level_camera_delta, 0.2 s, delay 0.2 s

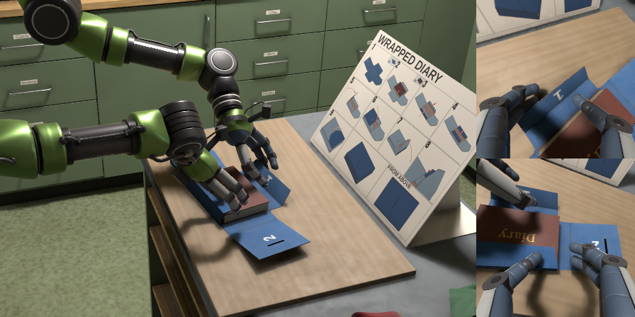R 2 735 1048, 55 82 16, 59 -24 -78, 42, tips 0 -30 146, 12 29 147, -12 29 146. L 77 756 1177, 54 81 -21, -24 -9 -97, 50, tips 0 34 145, 12 -33 146, -12 -33 147. Base. Camera 799, 1 52 85, 100 -3 0

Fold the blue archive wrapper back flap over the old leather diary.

R496503498499500500503t500498500i500499500m500500500 L477487492500515500499t500501501i500500500m500501500 B500500500
